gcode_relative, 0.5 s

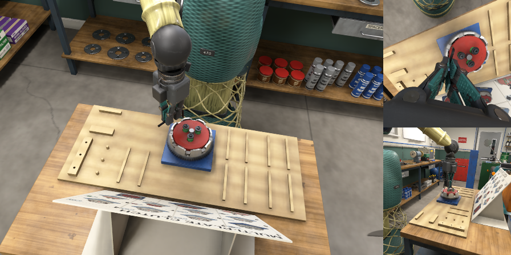R 662 -25 151, -3 2 -100, 54 84 0, 4. Camera 1171 104 752, -62 -8 -78, -23 97 8

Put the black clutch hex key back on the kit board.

G91 G1 X-7.3 Y-56.6 Z-19.0 A2.9 B-9.0 C57.3 S0.1
